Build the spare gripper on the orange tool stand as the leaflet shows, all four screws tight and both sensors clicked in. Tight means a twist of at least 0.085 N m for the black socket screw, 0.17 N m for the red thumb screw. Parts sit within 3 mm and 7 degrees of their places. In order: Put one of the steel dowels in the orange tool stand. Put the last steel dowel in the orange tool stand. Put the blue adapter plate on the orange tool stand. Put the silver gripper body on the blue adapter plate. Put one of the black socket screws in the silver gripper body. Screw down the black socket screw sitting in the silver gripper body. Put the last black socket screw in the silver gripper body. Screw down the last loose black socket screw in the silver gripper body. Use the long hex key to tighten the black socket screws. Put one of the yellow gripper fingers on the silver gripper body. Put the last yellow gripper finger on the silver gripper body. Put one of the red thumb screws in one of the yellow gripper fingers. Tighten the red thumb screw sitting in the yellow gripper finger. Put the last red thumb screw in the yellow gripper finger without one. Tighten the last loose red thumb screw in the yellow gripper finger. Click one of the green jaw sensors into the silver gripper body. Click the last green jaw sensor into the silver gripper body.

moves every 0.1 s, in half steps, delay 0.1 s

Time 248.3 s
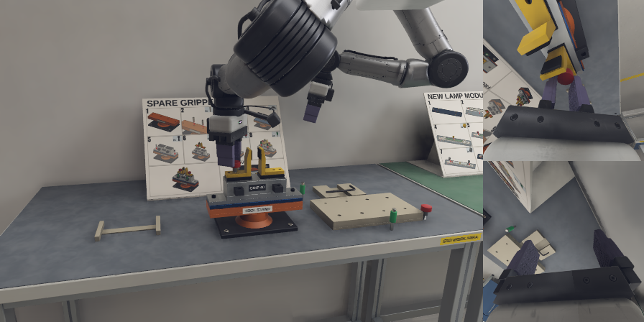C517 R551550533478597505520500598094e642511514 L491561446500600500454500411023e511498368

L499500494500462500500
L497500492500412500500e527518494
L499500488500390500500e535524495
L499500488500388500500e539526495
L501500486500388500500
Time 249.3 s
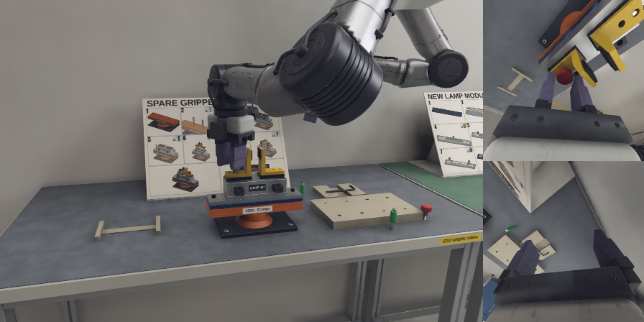C517 R552550532478597505520500598094e642511514 L492561441501600500581500442029e527509368

L496500502500538500500
L492500505500586500500
L491500509500610500500
L493500511500614500500e448466498
L495500512500616500500e448466500
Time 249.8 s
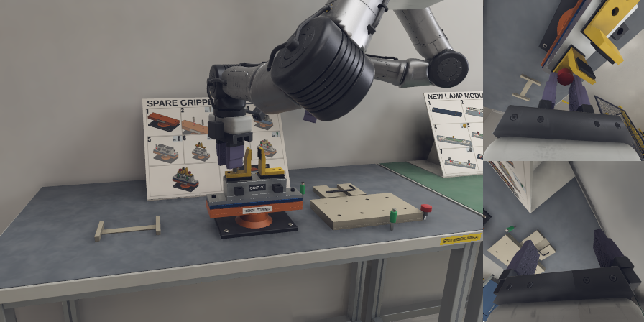C517 R551550533478597505520500598094e642511514 L491561443500600500553500415023e522505367

L499500512500614500500e453470504
L501500512500612500500e459472507
L503500512500604500515e463474507
L503500506500570500506
L500500502500524500500
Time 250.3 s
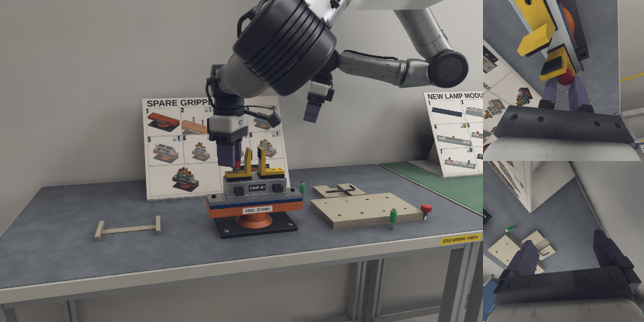C517 R552550532478597505520500598094e642511514 L491561446500600500454500411023e510497369

L498500496500462500500
L497500492500414500500
L499500488500392500500
L499500486500386500500
L503500486500386500500e541526495
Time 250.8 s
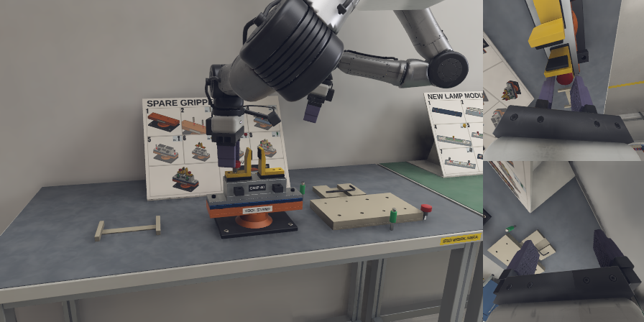C517 R552550532478597505520500598094e642511514 L491561445500600500492500400029e515501368

L505500488500388502500e540524497
L507500489500388502500
L509502491500394500471
L506502495500430500500
L502500498500476500500
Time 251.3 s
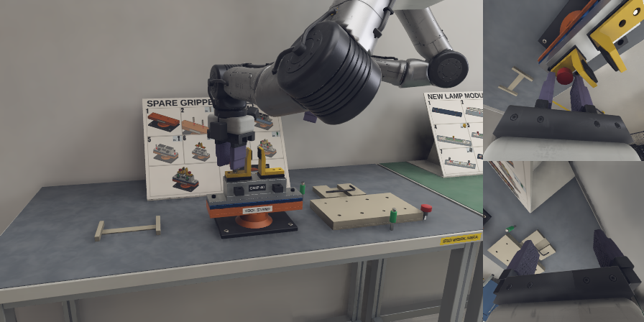C517 R552550532478597505520500598094e642511514 L492561441500600500581500442029e527508368

L496498502500538500500
L492500505500588500500e454472494
L491500509500610500500e446466495
L493500511500614500500e450466500
L497500512500614500500e454468502
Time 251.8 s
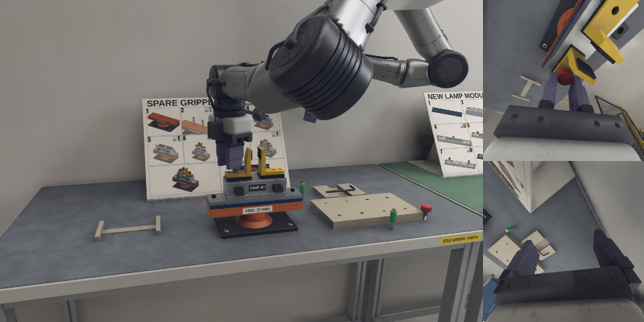C517 R551550532478597505520500598094e642511514 L491561442500600500553500415023e522505367

L499500512500612500500e455470504
L503500512500612500500
L505500512500606500500
L503500506500566500500
L502500502500524500500
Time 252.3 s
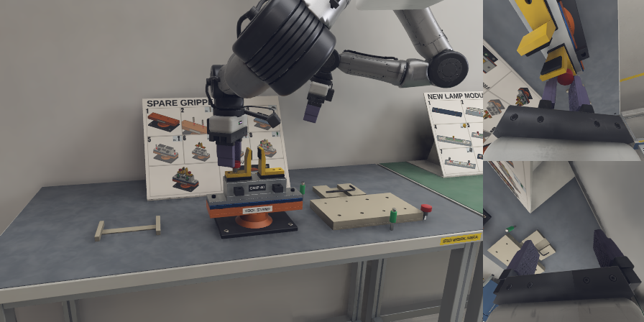C517 R551550533478597505520500598094e642511514 L491561446500600500454500411023e510497369

L500498500500504500500
hold
L500498498500500500515
L500498500500504500506
L500498498500500500500
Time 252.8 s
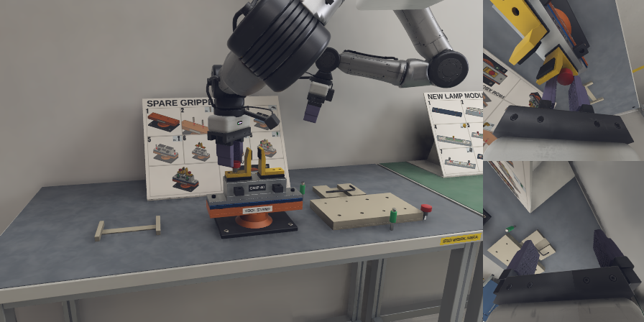C517 R552550533478597505520500598094e642511514 L491561446500600500444500417023e510497369

L499498494500458500500
L497498490500412500500
L497502488500392500500e535524493
L499502488500388500500e537524493
L501500486500388500500e543528496
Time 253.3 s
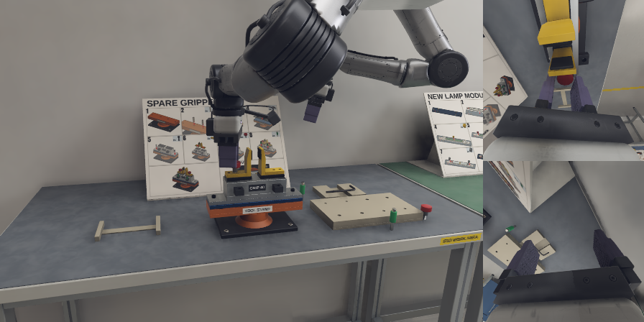C517 R552550533478597505520500598094e642511514 L491561444500600500503500400029e514500368

L507500487500388500500e546530498
L509500489500388500500e548530500
L509500491500394500471e548530504
L506502495500428500500e532520505
L502502498498476500500
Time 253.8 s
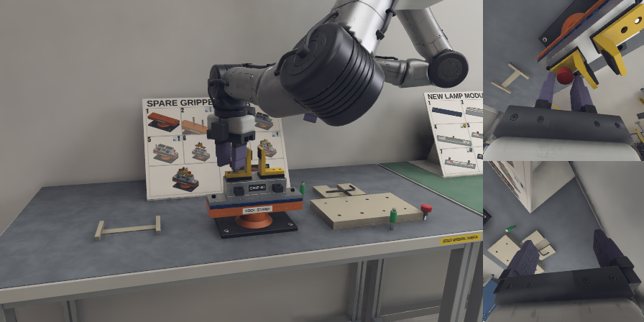C517 R552550532478597505520500598094e642511514 L492561441501600501585500447029e527508367

L496500504500538502500
L491498507500588502500
L491500509500610500500
L493500511500612500500
L495500512500612500500e452468502
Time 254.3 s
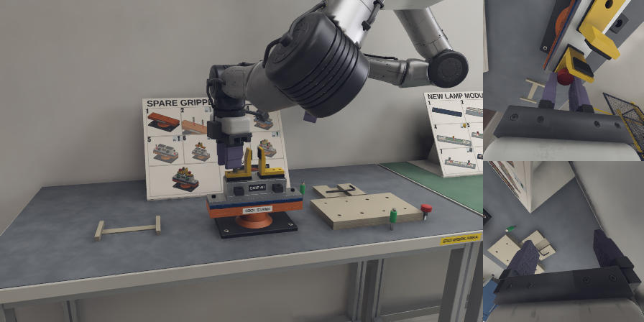C517 R551550532478597505520500598094e642511514 L491561443500600500543500410023e522505367

L499500512500614500500e451466504
L501500512500614500500
L503500512500604500514
L503500506500570500506
L502500502500524500500
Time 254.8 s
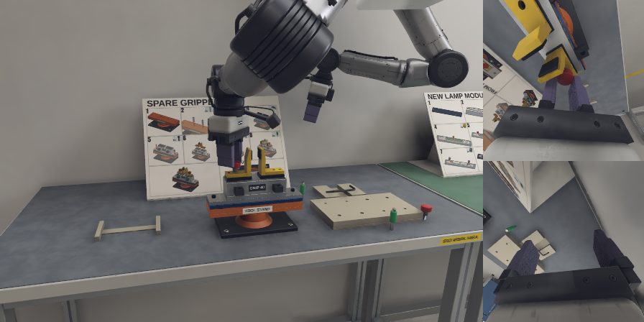C517 R552550533478597505520500598094e642511514 L491561446500600500448500414023e510497369

L498500496500462500500
L497500490500412500500
L497500488500392500500e535524493
L499500486500388500500e535524493
L501500486500386500500e541528495
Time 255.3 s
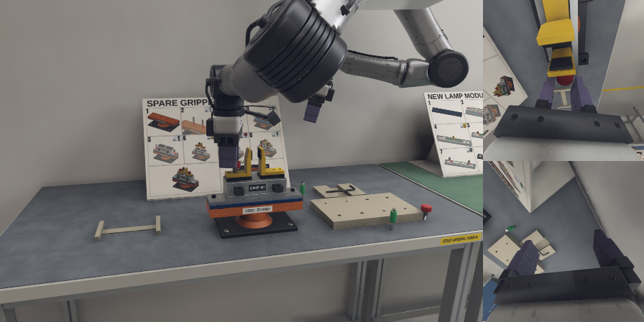C517 R552550533478597505520500598094e642511514 L491561444500600500503500400029e514500368

L507500489500388500500e546530498
L509500491500388500500e548530502
L509500491500394500471
L507500493500430500500
L502500498500478500500
